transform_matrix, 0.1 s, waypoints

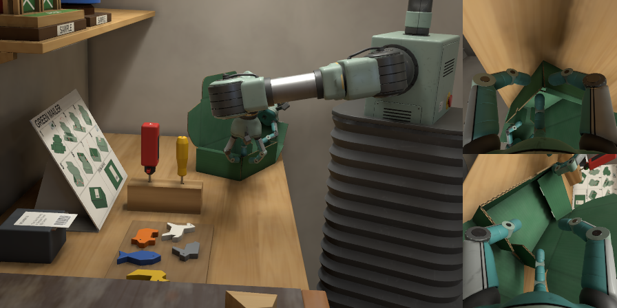R 547 -141 955, 5 85 -53, 86 24 45, 68, tips 0 -42 144, 36 21 145, -37 21 144. L 469 71 927, 12 -19 -97, 52 85 -10, 35, tips 0 24 132, 21 -12 132, -25 -15 132. Base. Camera -312 1636 1438, 45 -85 -27, -88 -48 5
right matrix: -0.506 0.861 0.047 0.547 0.479 0.235 0.846 -0.141 0.717 0.451 -0.532 0.955; gripper: 0.068; thumb: 0.000 -0.042 0.144; index: 0.036 0.021 0.145; middle: -0.037 0.021 0.144
left matrix: -0.848 0.517 0.119 0.469 0.492 0.850 -0.189 0.071 -0.198 -0.102 -0.975 0.927; gripper: 0.035; thumb: 0.000 0.024 0.132; index: 0.021 -0.012 0.132; middle: -0.025 -0.015 0.132
base: 0.000 0.000 0.000

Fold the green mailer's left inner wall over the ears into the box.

right matrix: -0.488 0.872 0.037 0.545 0.477 0.230 0.848 -0.141 0.731 0.432 -0.528 0.945; gripper: 0.075; thumb: 0.000 -0.041 0.144; middle: -0.049 0.013 0.144
left matrix: -0.912 0.408 0.027 0.486 0.341 0.796 -0.500 0.055 -0.226 -0.447 -0.866 0.969; gripper: 0.002; thumb: 0.000 0.008 0.125; index: 0.004 -0.002 0.121; middle: -0.006 -0.003 0.121
